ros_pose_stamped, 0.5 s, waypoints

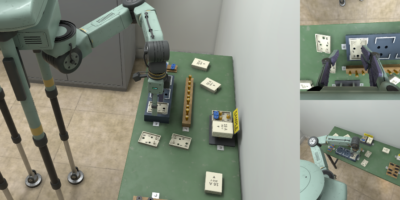R 568 -125 84, 0 0 -100, 21 98 0, 64. Base. Camera 502 -1036 993, 3 72 -70, 100 -4 1
pose: {position: {x: 0.5676, y: -0.1250, z: 0.0838}, orientation: {x: -0.108, y: -0.994, z: 0.000, w: 0.002}}
gripper: {position: 0.0635}
base: {forward: 0.0000, left: 0.0000, turn_left: 0.000}

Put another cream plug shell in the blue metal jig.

pose: {position: {x: 0.5395, y: -0.2227, z: 0.0585}, orientation: {x: -0.181, y: -0.984, z: 0.001, w: 0.002}}
base: {forward: -0.0002, left: 0.0000, turn_left: 0.000}
